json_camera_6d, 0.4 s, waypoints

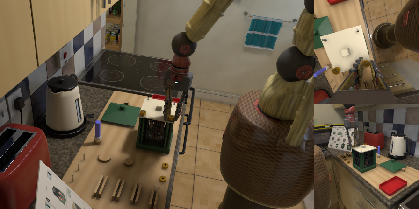R 57 37 1121, -11 84 54, 92 29 -26, 22. Camera 1738, 11 -84 -54
{"arm": {"position": [0.057, 0.037, 1.121], "rotation": [0.368, -0.467, 0.804, 0.923, 0.288, -0.255], "gripper": 0.022}}

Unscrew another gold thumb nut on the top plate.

{"arm": {"position": [0.057, 0.038, 1.120], "rotation": [-0.519, -0.509, 0.687, 0.848, -0.203, 0.490], "gripper": 0.012}}
